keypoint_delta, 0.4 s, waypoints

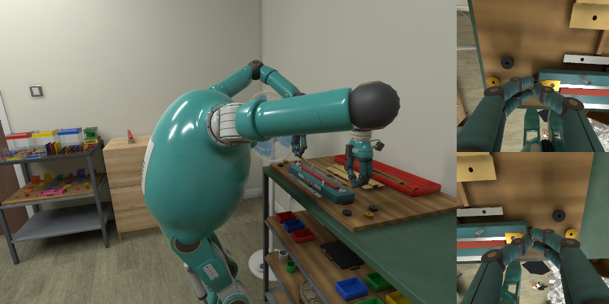R 401 346 775, 0 100 0, 25 0 -97, 0, tips 0 -8 145, 12 5 146, -12 6 146. L 310 346 1130, 0 100 0, 25 0 -97, 0, tips 0 8 145, 12 -6 146, -12 -6 146. Base. Camera 1280, -1 28 96, 100 4 0

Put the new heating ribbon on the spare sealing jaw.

R479502494499500500499500500t500508496i500495498m500495498 L478503495500499500500499500t500492496i500506498m500504498 B500500500
